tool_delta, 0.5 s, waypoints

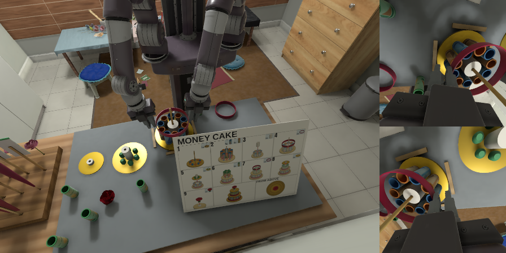R -181 611 467, 18 98 3, -97 19 -15, 12. L -5 609 494, -19 98 -3, -97 -19 -15, 13. Base. Camera 725, -2 81 59, 100 3 0

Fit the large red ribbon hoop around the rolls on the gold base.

R498502514501500501501 L498497516500500500501 B500500500
